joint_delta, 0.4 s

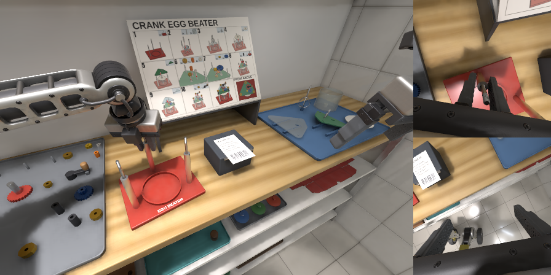R joints 145 77 -120 126 -78 88 37, 375 -300 228, 34 6 -94, 17 -99 0, 110. L joints 92 41 -88 103 -103 84 61, 502 155 108, 30 -1 -95, -3 -100 0, 23. Torso joints 382. Base. Camera 127 -2 419, 80 -2 -60, -2 -100 0

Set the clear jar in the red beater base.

L505500503500506506499504
